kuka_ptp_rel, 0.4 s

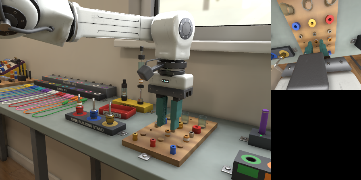R joints -84 50 95 94 -50 -89 -15, 707 177 50, -1 0 -100, 7 -100 0, 26. Torso joints 505. Base. Camera 277 -80 246, 74 63 -23, 65 -76 2

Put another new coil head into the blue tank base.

PTP_REL {A1 0.12, A2 -0.25, A3 0.08, A4 -0.61, A5 0.25, A6 0.43, A7 0.28}
